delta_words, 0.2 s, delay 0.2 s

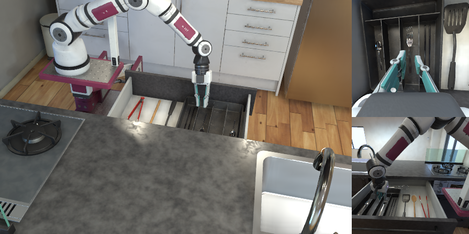R 148 1000 1317, 5 93 -36, -96 14 24, 22. Camera 1803, 2 64 77, 100 -3 0

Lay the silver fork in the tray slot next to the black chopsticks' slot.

R left 11 up 30 away 3 tipaway 0 open 21
